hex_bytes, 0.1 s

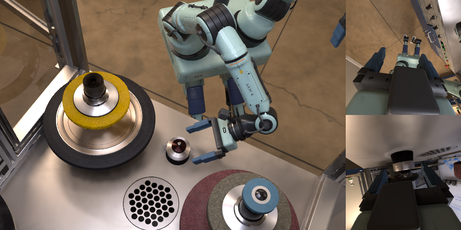R 130 1103 558, -85 50 -12, 14 0 -99, 94. L 537 827 759, 0 100 0, -95 0 -31, 94. Camera 1160, 5 86 51, 100 -6 0

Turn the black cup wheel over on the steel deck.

7FD7FE8A9800800800000800800800800800800000
